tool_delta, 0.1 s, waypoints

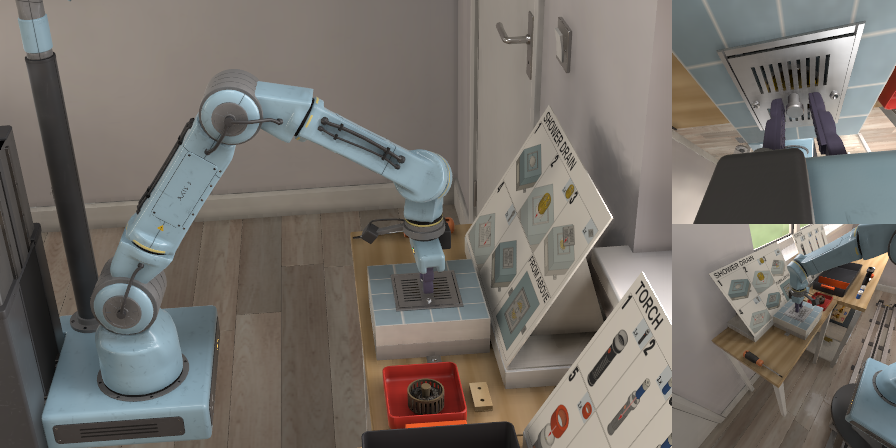R 100 984 1551, 1 100 1, 9 1 -100, 25. Base. Camera 1078, -3 49 87, 100 5 0

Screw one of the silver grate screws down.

R499500493500500483499 B500500500
